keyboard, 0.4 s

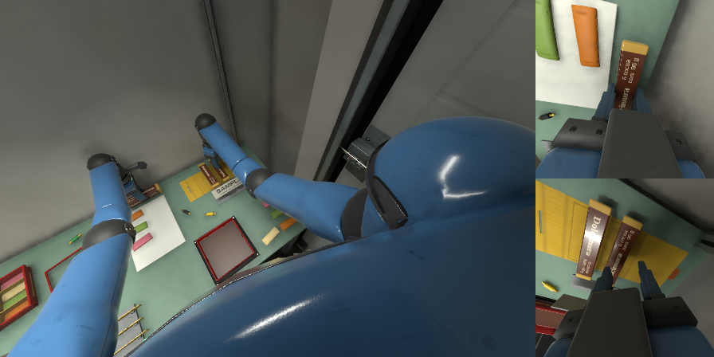R -226 689 529, 0 100 0, 32 0 95, 47. L -559 727 374, 0 100 0, -60 0 80, 34. Base. Camera 768, 0 85 53, 100 0 0

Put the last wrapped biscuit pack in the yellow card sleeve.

R> d6 f2 w5 q12 L> d11 r52 s16 x12
